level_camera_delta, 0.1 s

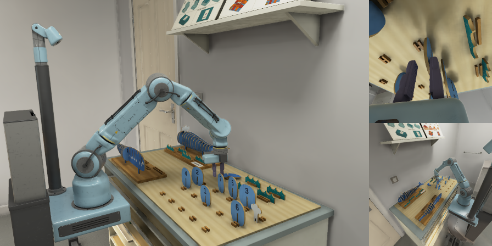R 148 472 1258, 1 100 -5, 97 0 25, 23. Base. Camera 1362, 0 19 98, 100 2 0

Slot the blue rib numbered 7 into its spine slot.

R498510500 B500500500
